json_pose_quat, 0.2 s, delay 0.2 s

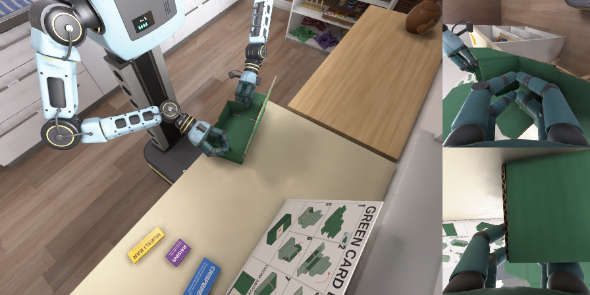R 461 -109 804, 87 17 -46, -16 99 6, 4, tips 18 -6 130, 19 13 129, -19 11 127, -19 0 127. L 371 122 769, 27 -79 -56, -9 55 -83, 0, tips 18 7 130, 19 -7 130, -19 -6 130, -19 7 130. Base. Camera 718 -396 1443, -36 39 -85, 78 62 -5
{"right": {"position": [0.461, -0.109, 0.804], "rotation": [0.513, -0.055, 0.854, 0.066], "gripper": 0.004, "thumb": [0.018, -0.006, 0.130], "index": [0.019, 0.013, 0.129], "middle": [-0.019, 0.011, 0.127], "ring": [-0.019, 0.000, 0.127]}, "left": {"position": [0.371, 0.122, 0.769], "rotation": [0.098, -0.104, 0.876, -0.461], "gripper": 0.000, "thumb": [0.018, 0.007, 0.130], "index": [0.019, -0.007, 0.130], "middle": [-0.019, -0.006, 0.130], "ring": [-0.019, 0.007, 0.130]}, "base": [0.000, 0.000, 0.000]}

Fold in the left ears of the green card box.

{"right": {"position": [0.461, -0.109, 0.788], "rotation": [0.500, -0.057, 0.862, 0.061], "gripper": 0.000, "thumb": [0.019, 0.007, 0.124], "index": [0.019, -0.002, 0.122], "middle": [-0.019, -0.003, 0.122], "ring": [-0.019, 0.013, 0.119]}, "left": {"position": [0.394, 0.072, 0.768], "rotation": [0.081, -0.069, 0.882, -0.459], "thumb": [0.018, 0.005, 0.130], "index": [0.019, -0.004, 0.129], "middle": [-0.019, -0.002, 0.129], "ring": [-0.019, 0.003, 0.129]}}
